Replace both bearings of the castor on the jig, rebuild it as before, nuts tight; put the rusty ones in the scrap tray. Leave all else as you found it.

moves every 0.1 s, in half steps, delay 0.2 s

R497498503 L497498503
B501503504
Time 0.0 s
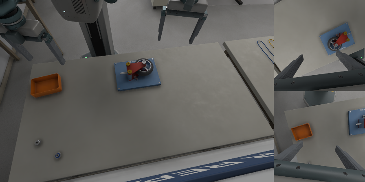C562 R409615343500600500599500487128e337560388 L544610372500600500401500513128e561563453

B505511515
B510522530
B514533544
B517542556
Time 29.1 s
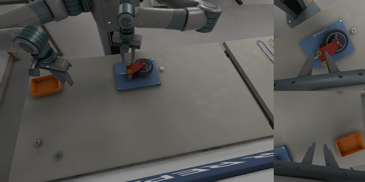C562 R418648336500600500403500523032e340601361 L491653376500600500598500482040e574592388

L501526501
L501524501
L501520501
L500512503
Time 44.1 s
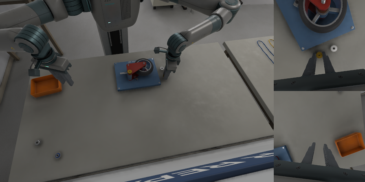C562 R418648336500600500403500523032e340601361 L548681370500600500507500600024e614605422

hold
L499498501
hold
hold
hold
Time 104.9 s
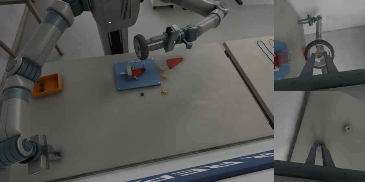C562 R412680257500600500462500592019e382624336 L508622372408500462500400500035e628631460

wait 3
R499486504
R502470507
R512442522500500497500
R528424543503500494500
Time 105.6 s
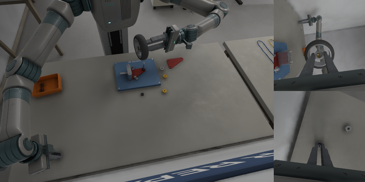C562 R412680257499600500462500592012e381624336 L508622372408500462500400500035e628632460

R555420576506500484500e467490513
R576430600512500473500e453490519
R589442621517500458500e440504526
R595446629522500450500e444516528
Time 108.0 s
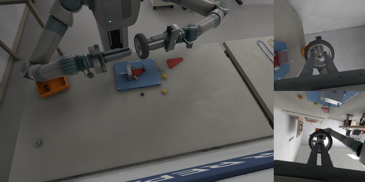C562 R495622367593503537463501593012e360661362 L509622374408499462500400501035e627632460

hold
R493502496501500499500
hold
R493500496e501494496
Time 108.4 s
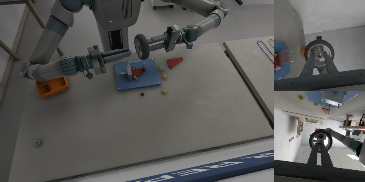C562 R493622365593504537463501593012e359661363 L509622373408500462500400500035e628632459

R493500499e495486493
Re491478492
R494500500500500500500
hold
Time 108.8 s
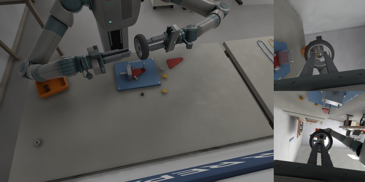C562 R493622364593504537463501593012e358660363 L509622373408500462500400500035e627632459

hold
hold
hold
Re497492497
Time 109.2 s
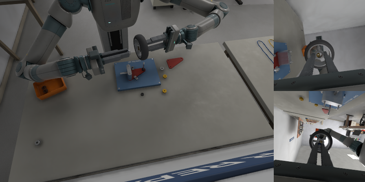C562 R492622364593504537463501593012e357657362 L508622372408500462500400500035e628632460

Re486468492
Re473446488
Re468432487
R497498503e470430488
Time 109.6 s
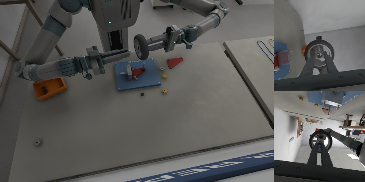C562 R492622364593504537463501593012e356656361 L508622372408500462500400500035e628632460

Re474434490
Re480438489
Re485442489
Re487444491
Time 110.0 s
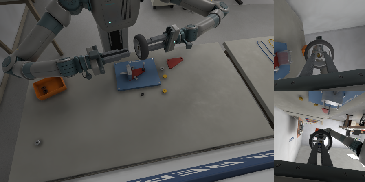C562 R492622364593504537463501593012e350643359 L508622372408500462500400500035e628632460

Re490446490
Re493446490
Re491450492
Re497452492
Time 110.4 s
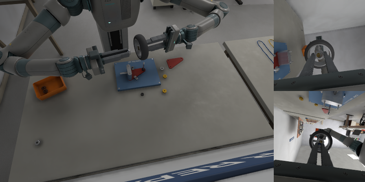C562 R492622364593504537463501593012e347633358 L508622372408500462500400500035e628632460

Re498460493
hold
R499500501
hold
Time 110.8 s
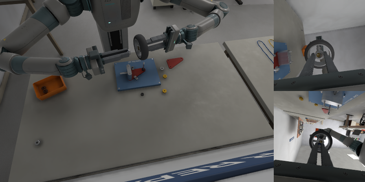C562 R492622364593504537463501593012e346625356 L508622372408500462500400500035e628632460

hold
hold
R503498508501500499500
R508498515501498496500
R522498523503498494500e522530488
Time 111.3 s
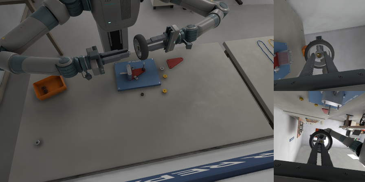C562 R492622364593504537463501593012e346623356 L508622372408500462500400500035e628632460

R534498526503498494500e530538482
R535496524e535534480
R528498517e529522483
Re517512491
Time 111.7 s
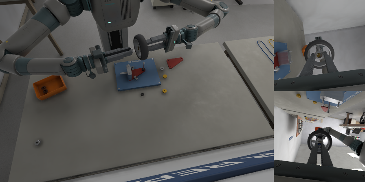C562 R496622367592501538462500592012e349627355 L508622372408500462500400500035e628632460

hold
R500498503
hold
hold
R509498505
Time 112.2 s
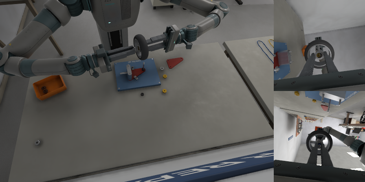C562 R499622369592500538462500592012e352630353 L508622372408500462500400500035e628632460

R517498511
R526498513e526514483
R526498513e531518485
R526498513
R525498515
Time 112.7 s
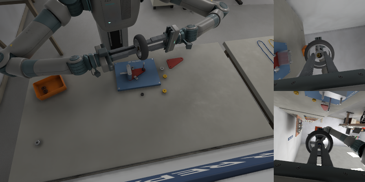C562 R501622370592500538462500592012e354630351 L508622372408500462500400500035e628632460

R528498517
R532498519e535510480
R536500520
R539500523
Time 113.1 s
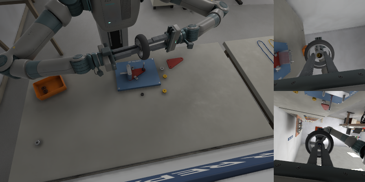C562 R504622371593500538462500593012e357632350 L510622373408500462500400500035e628632462

R541498524e546506474
R541498524e544508476
Re540504477
hold
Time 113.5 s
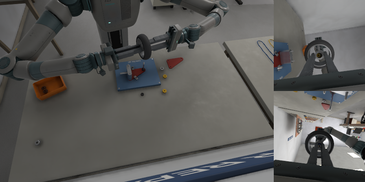C562 R507622371593500538462501593012e360633348 L512622373408500462500400500035e628632464

hold
hold
R520498516
R510498512
R496498507
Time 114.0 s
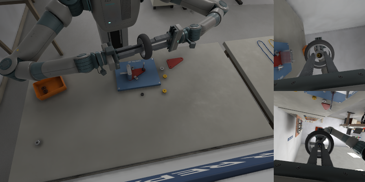C562 R508622372593500537463501593012e361635348 L513622373408500462500400500035e628632464

R485498502
R479498499
R479498497
R484498499
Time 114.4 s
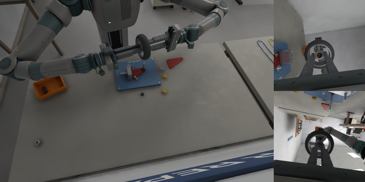C562 R505622371593500538462500593012e359636350 L510622373408500462500400500035e628632462

hold
hold
hold
R496498502500498500518
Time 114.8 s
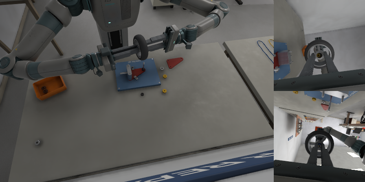C562 R503622370593500538462500593012e357636351 L508622372408500462500400500035e628631460

hold
hold
hold
hold
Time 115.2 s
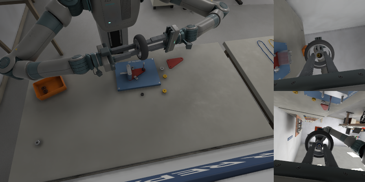C562 R502622370592500538462500592030e357637352 L508622372408500462500400500035e628632460

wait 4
R499500501
hold
hold
hold
R487498499 L497504506505500486500e505460491
R474498492 L495514509512500470500e512422487
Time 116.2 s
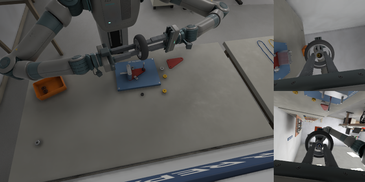C562 R502622370592500539461500592030e357637352 L508622372408500462500400500035e628632460

R454502479500500503500e466508528 L495520512517500456500e512388475
R441506467499500507500e456500533 L493522513518502451500e504390466
R428518455496500513516 L498524511522500447500e494402456
R414528437490500523500 L500528511523500440500e482410440
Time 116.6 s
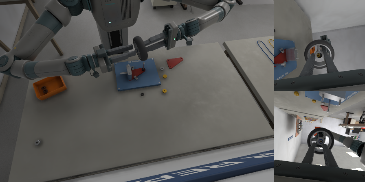C562 R497622368592501538462500592030e354637354 L508626374409521463481402492035e629620458

R401540422484500535500 L506530511526498434500
R392546411483500542500 L509528514527500430500
R388550407482500546500 L512528514528498428500
R388550407481500547500 L513526515528500428500
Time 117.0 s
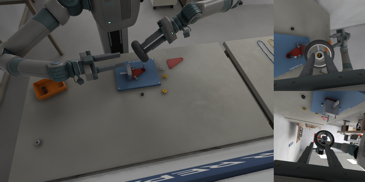C562 R482628356591517538462500592046e344632360 L508632375425558469446419478035e627602449

R386550405481500547500e486452503 L515524514528500428500
R386550405481500547500e496460496 L516522515528500428500e388382394
R386548405481500547500 L516520515529500431500e377394397
R386548405481500550500 L515518516526500434500e376408407
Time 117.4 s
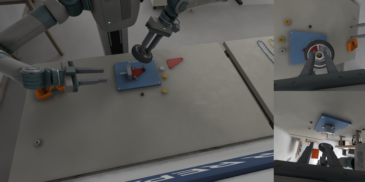C562 R463637339582545534462500592046e338623363 L511637377459590483417455466035e615580431

R386548405481500550500 L513524515522500447500e391442421
R386548405481500550500 L508538512514500467500e427478443
R385546404479500549500 L503550511508500486500
R385544404479500549500 L500550508
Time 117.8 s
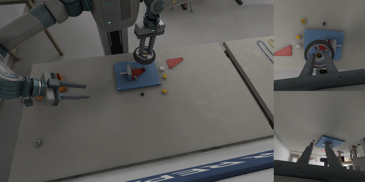C562 R442646322566570528461500592046e339617362 L513642379496600498408495462035e595563415

R385544404479500549500 L502538507
R382544404479500549500 L500518503
R380544403479500549500
R382540401478500550500e531486472
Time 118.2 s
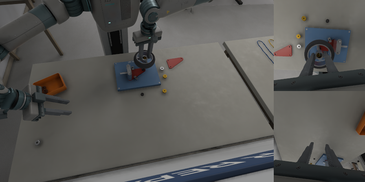C562 R422654304544588519462499592046e342615358 L513650380499600500408499462035e591565410

R382540401479500549500e534484469
R384540401479500546500
R389544408482500540500
R406552421486500530500
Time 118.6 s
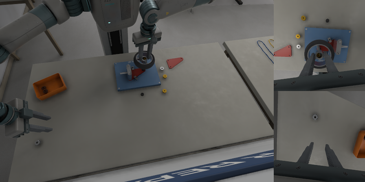C562 R401661287517598508462499592046e347613354 L513651380499600500408499462035e591566409

R431554439489500520500
R462550465
R485538484 L500494503501500499500
hold
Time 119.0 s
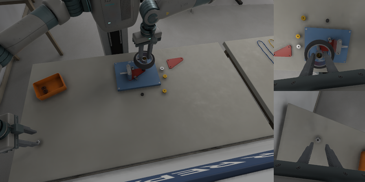C562 R385671273501600501462499593046e351614351 L513651380499600500408499462035e591566409

hold
hold
hold
hold
hold
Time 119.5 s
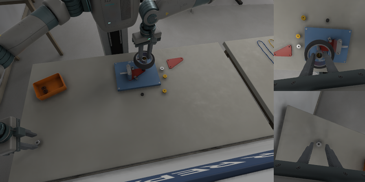C562 R384675272500600500462500593046e351615351 L513651380500600501408500462035e591566409

R503496503
hold
hold
hold
L500500503
